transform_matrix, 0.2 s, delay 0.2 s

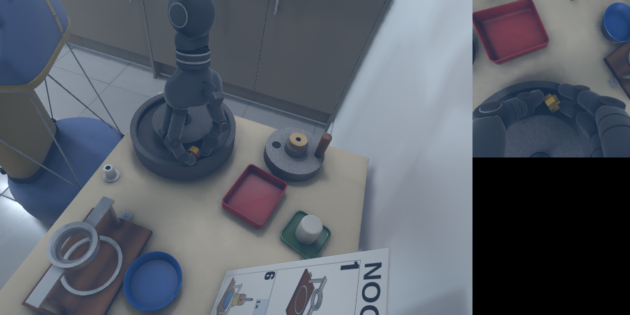R 641 -477 72, 2 -33 -94, -86 -48 15, 23, tips 0 -23 176, 15 20 177, -15 23 178. Camera 678 -870 577, 7 60 -80, 100 -2 8
matrix: 0.507 -0.861 0.019 0.641 -0.810 -0.485 -0.330 -0.477 0.293 0.152 -0.944 0.072; gripper: 0.023; thumb: 0.000 -0.023 0.176; index: 0.015 0.020 0.177; middle: -0.015 0.023 0.178

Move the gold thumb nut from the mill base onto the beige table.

matrix: 0.507 -0.861 0.019 0.642 -0.810 -0.485 -0.330 -0.477 0.293 0.151 -0.944 0.081; gripper: 0.006; thumb: 0.000 -0.017 0.174; index: 0.015 0.017 0.176; middle: -0.015 0.016 0.176
